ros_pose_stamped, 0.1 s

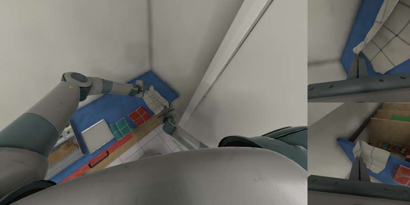R 517 -195 848, 81 -16 -57, -12 90 -43, 2. L 746 -96 850, 54 -52 -66, -69 18 -70, 2. Base. Head -12 58. Camera 122 -15 1608, 51 -11 -85, -21 -98 0
right_pose: {position: {x: 0.5173, y: -0.1952, z: 0.8475}, orientation: {x: -0.152, y: 0.872, z: -0.169, w: 0.433}}
right_gripper: {position: 0.0018}
left_pose: {position: {x: 0.7459, y: -0.0965, z: 0.8496}, orientation: {x: -0.500, y: 0.762, z: -0.401, w: 0.092}}
left_gripper: {position: 0.0020}
base: {forward: 0.0000, left: 0.0000, turn_left: 0.000}
head: {pan: -0.210, tilt: 1.014}

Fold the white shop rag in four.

right_pose: {position: {x: 0.5076, y: -0.1779, z: 0.8403}, orientation: {x: -0.215, y: 0.852, z: -0.178, w: 0.444}}
right_gripper: {position: 0.0000}
left_pose: {position: {x: 0.7359, y: -0.0786, z: 0.8416}, orientation: {x: -0.482, y: 0.769, z: -0.408, w: 0.103}}
left_gripper: {position: 0.0000}
base: {forward: -0.0001, left: 0.0001, turn_left: 0.000}
